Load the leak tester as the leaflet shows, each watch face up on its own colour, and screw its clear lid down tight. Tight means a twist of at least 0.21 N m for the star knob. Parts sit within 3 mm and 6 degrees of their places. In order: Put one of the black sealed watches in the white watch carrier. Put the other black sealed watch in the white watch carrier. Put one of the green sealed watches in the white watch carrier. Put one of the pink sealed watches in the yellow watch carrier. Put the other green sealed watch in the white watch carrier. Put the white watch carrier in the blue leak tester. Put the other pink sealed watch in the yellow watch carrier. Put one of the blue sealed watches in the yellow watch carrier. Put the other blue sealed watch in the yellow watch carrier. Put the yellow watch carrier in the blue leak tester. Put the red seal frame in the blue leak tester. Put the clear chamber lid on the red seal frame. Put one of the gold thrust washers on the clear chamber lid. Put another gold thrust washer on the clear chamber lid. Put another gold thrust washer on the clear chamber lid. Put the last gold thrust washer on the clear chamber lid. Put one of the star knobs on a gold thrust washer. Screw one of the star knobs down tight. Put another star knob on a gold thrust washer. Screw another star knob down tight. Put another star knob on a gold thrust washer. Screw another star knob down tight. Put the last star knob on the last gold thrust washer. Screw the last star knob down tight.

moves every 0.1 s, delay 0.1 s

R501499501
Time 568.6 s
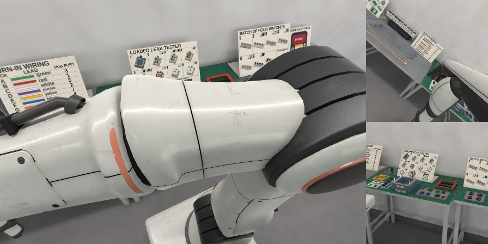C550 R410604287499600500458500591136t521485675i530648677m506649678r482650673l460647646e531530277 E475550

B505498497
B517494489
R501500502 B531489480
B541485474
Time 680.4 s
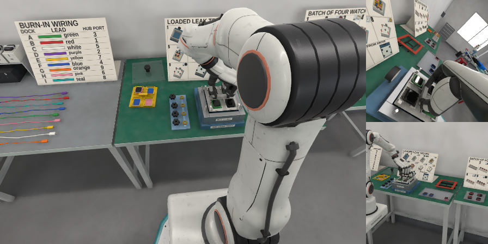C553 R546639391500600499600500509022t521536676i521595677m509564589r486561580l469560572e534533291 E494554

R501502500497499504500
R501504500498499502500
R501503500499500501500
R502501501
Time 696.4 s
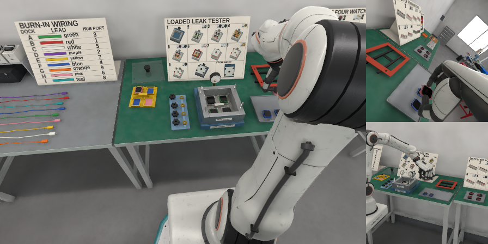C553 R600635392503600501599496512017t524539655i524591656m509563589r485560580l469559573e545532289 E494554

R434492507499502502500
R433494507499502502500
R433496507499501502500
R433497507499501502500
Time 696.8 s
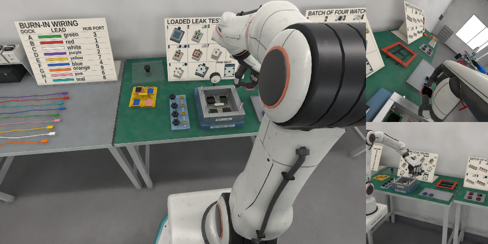C553 R570631395503600501600497509017t524539655i524591656m509563589r485560580l469559573e539532288 E494554

R432499507499502502500
R433501507
R432503507499501502500
R433504506499502502500
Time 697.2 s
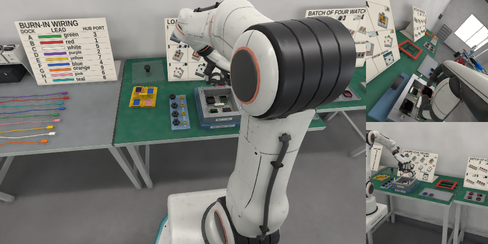C553 R541631398503600501600497507017t524539655i524591656m509563589r485560580l469559573e533534294 E494554

R432506506
R433508507500501501500
R433509507500502501500
R433512507
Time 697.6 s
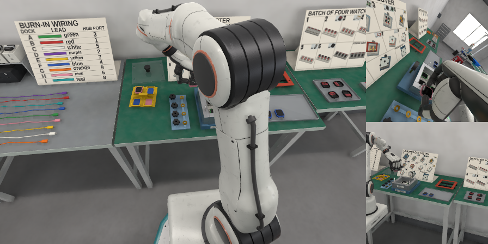C553 R508634401503600500600497503017t524539655i524591656m509563589r485560580l469559573e519542307 E494554

R434515507500501502500
R435520507500502502500
R437523506500502502500
R445527505
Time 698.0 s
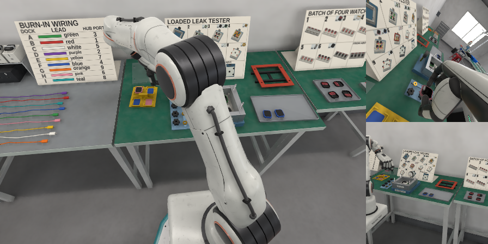C554 R483641404503600500600497500017t524539655i524591656m509563589r485560580l469559573e507551315 E494554

R455529505501501502500
R468530504
R479529502
R490523501
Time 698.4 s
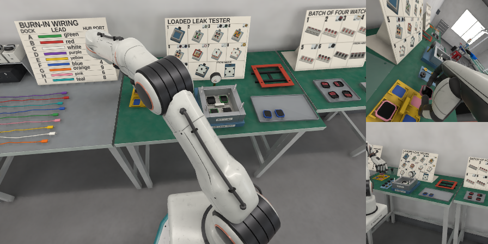C554 R465653405503600500600497499017t524539655i524591656m509563589r485560580l469559573e495566322 E494554

R497515500
R500507500500500501500
hold
hold
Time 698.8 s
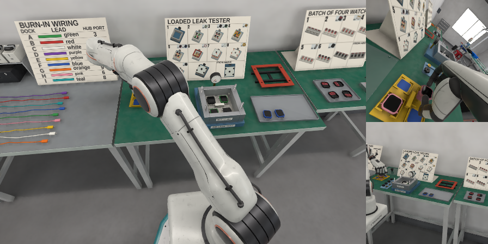C554 R463659406502600500600498499017t524539655i524591656m509563589r485560580l469559573e492570324 E494554

hold
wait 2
R502499499
hold
R502499499
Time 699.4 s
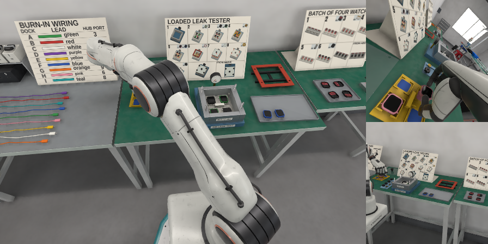C554 R463660406502600500600498499017t524539655i524591656m509563589r485560580l469559573e492570324 E494554

hold
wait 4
R499505497
R498511495
R498513495
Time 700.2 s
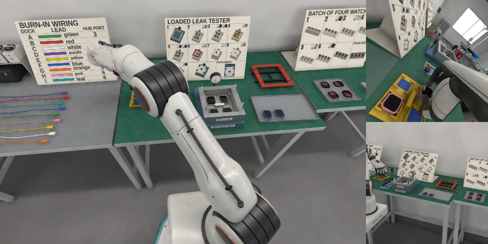C554 R462661405502600500600498499017t524539655i524591656m509563589r485560580l469559573e492570324 E494554

R499510497
R500508498
R501505499
R501501501
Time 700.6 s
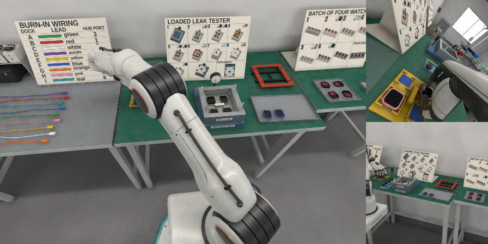C554 R462666404502600500600498499017t524539655i524591656m509563589r485560580l469559573e491571324 E494554

R501499502
R501500501
R501500500
R501500500
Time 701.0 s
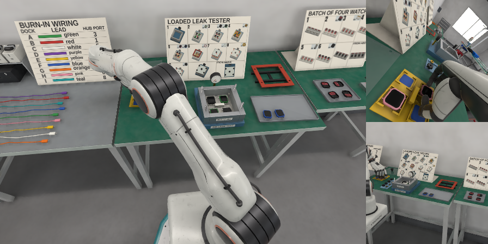C554 R462667405502600500600498499017t524539655i524591656m509563589r485560580l469559573e491572325 E494554

hold
hold
Rt500504499i501496499m500501500
Rt500500501i500499500m500500501
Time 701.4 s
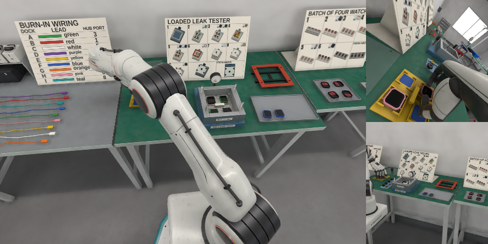C553 R462667405502600500600498499017t524539655i524592657m509563589r485560580l469559573e491572325 E494554

Rt500499500i500501500m500499500
Rt500498500i500502500m500499500
Rt500497500i500503500
hold
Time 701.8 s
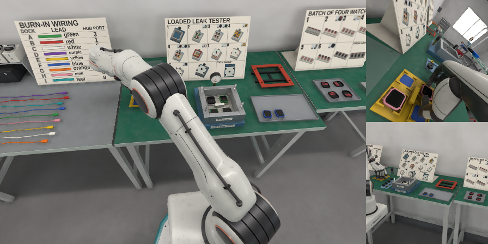C554 R462667405502600500600498499018t523538654i524593657m509562589r485560580l469559573e491572325 E494554

Rt500497500
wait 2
Rt500499501
R501495499
R501488499m500500501r500500501l500500501
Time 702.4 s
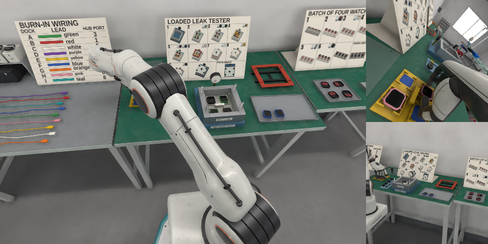C554 R462667405502600500600498499022t523535655i524595657m509562589r485560580l469559573e491572325 E494554

R503478499500499500500t501502500i500501500m500499508r500498506l501498505
R507469498m500499508r500499505l500498504
R516462497500495500500m500500509r501496506l501496505
R527458496500490500500t500501500m500500508r500499507l501497504
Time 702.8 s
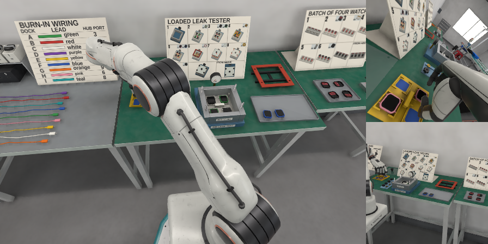C554 R464656405502600500600498501021t524537655i524595657m509561597r486559585l469557577e493568323 E494554

R538459494500486500500m500500507l501498504
R547464492500484500500r500501505
R553470491500483499500m500501502l501500502
R557475491500483499500l501501502
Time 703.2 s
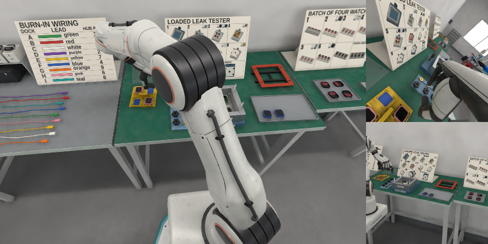C554 R481640402501600501597499523020t524537655i524596657m509561605r486557593l470554582e506549311 E494554

R560479491500483499500
R564482490500483499500l500501502
R565486489500483499500
R565490489500483499500
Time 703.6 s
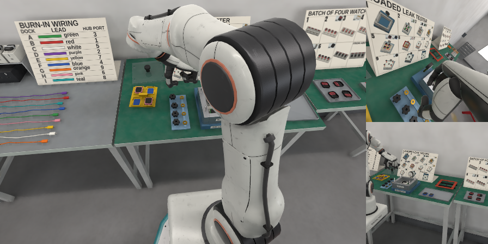C553 R506632399500600501588499548020t524537655i524596657m509562605r486557594l470555584e524535294 E494554

R566493490500483499500
R565496490500483499500
R565499490501483499500
R565502490501483500500
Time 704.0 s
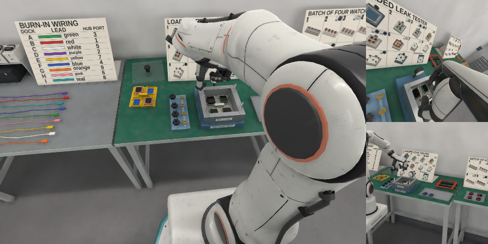C553 R534629395500600500572500570020t524537655i524596657m509562605r486557594l470555585e537530276 E494554

R563504490501483500500
R558506491501485499500
R551507492501487499500
R544508493501488499500
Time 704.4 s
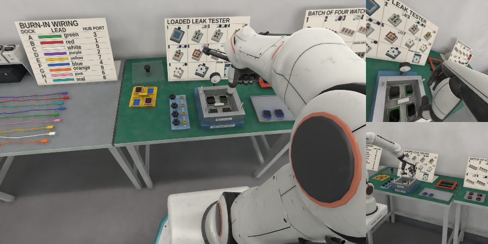C553 R560632391500600501552500585020t524537655i524596657m509562605r486557594l470555585e539529264 E494554

R538509494501490499500
R533509495500491500500
R532509496500491500500
R530510496501491500500
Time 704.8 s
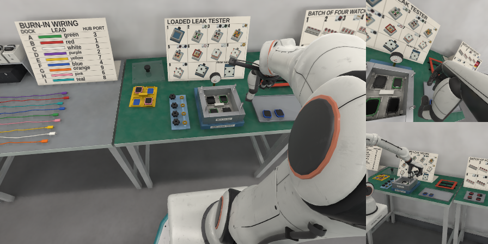C553 R576636389500600500538500593020t524537655i524596657m509562605r486557594l470555585e539529265 E494554

R528513496501491500500
R528514496501491499500
R529514496501491499500
R528519496501491500500
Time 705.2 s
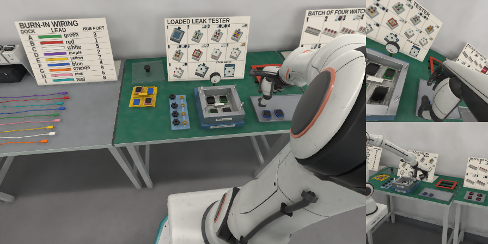C553 R589641387500600501524499597020t524537655i524596657m509562605r486557594l470555585e542530272 E494554

R529527496501491500500
R526531496501493500500
R518530497501496499500
R510526498500498499500
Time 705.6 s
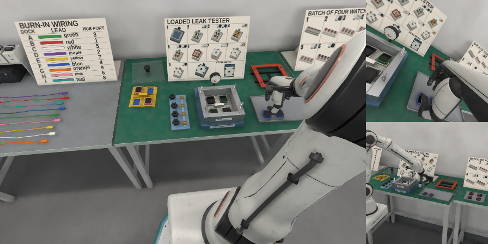C553 R601653386499600501513499599020t524537655i524596657m509562605r486557594l470555585e550531281 E494554

R504519498
R501510499
hold
hold
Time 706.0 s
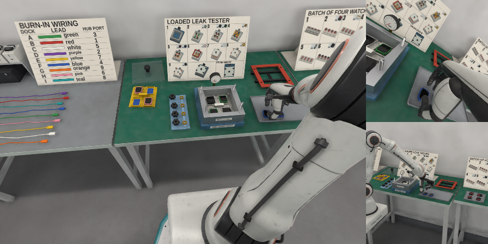C553 R603661385500600501512499599020t524537655i524596657m509562605r486557594l470555585e554533286 E494554

hold
hold
R499500500
R498500500
hold
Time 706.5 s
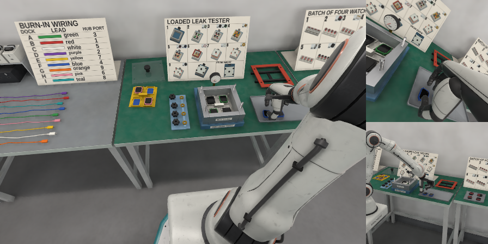C553 R603661385500600501512499599020t524537655i524596657m509562605r486557594l470555585e554533286 E494554

hold
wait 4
R500504499t499496499i499504499
R502509498501500500500
R502511498
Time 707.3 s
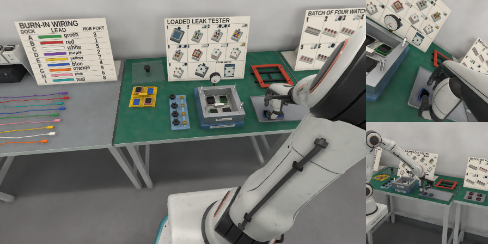C553 R602661385500600501512499599022t524537655i524597657m509562605r486557594l470555585e554533287 E494554

R501509499t500499500i500501500
R500506499
R500504499
hold
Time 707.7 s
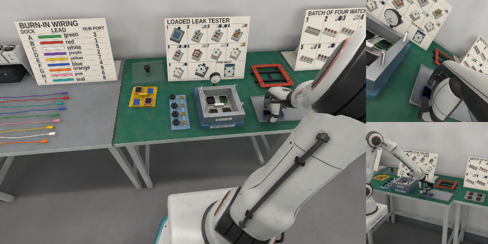C553 R603666385500600502512498599026t523533654i524600656m509562605r486557594l470555585e557534289 E494554

hold
hold
Rt501507500i500495500
hold
Ri501495500
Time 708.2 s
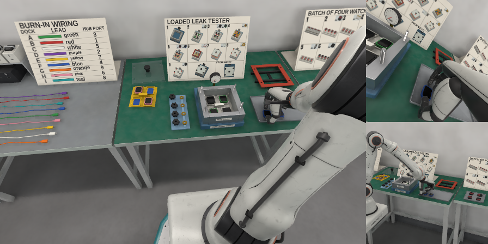C553 R603666385500600502512498599020t524538654i524596656m509562605r486557594l470555585e557534289 E494554

Rt500498500i500499500
Rt500501499i501497499m500500499r500500499l500500499
Rt500504499i501495498m500499495r500500496l501500496
Rt500507498i501492497l501501496
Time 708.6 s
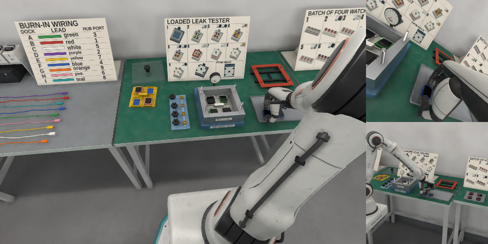C553 R603666385500600502512498599020t524537654i524596656m509562604r486557592l470555583e557534289 E494554

Rm500500495r500500496l501501496
Rt501508498m500500495r499500496l501501496
Rr499500496
Rm500500496r500501496l500501497
